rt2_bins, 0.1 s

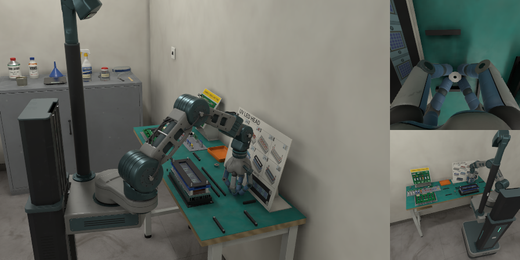R 558 68 18, 0 0 -100, -79 61 0, 22, tips 0 -20 158, 20 0 158, 0 21 158, -21 0 158. Base. Camera 92 -1200 792, 20 91 -36, 98 -20 3

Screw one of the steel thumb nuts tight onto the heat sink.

0 128 128 128 128 128 128 249 128 132 125 122 128 123 128 121 123 135 128 123 128 128 128
